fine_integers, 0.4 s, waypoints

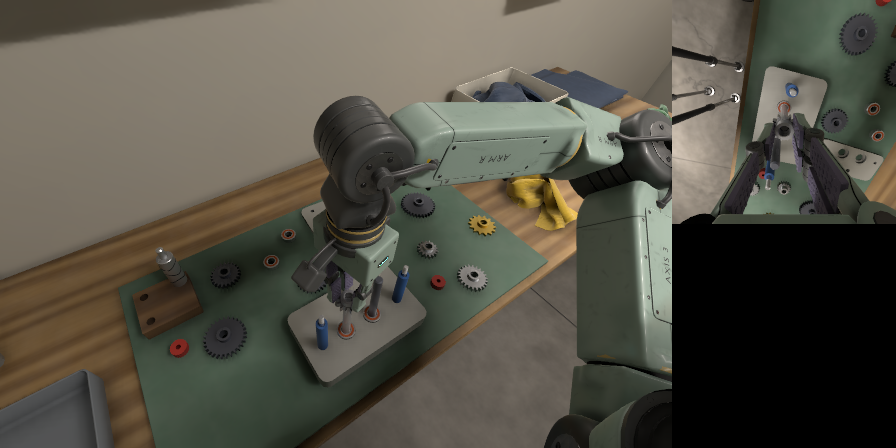R 551 79 1006, 0 0 -100, 98 22 0, 22. Base. Camera 369 227 1421, 54 -37 -75, -55 -83 1
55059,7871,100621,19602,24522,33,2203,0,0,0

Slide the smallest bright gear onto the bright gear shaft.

55063,7869,96623,19596,24518,36,1189,-19,-17,-2
